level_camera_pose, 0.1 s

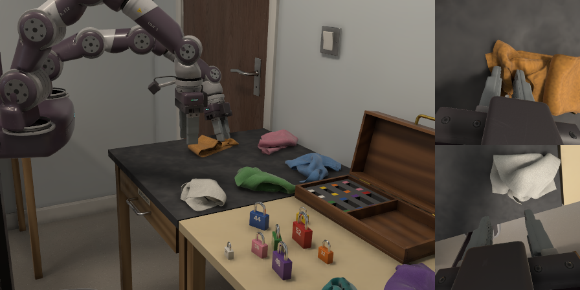R -67 384 1238, 1 100 0, 35 0 -94, 50. L 32 522 1669, 24 90 -36, -67 -12 -74, 21. Base. Camera 1363, 1 31 95, 100 -2 0
R483596560501600500535500406050 L508630667524590464433488426021 B500500500

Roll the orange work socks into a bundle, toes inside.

L507631666521590462433485427013
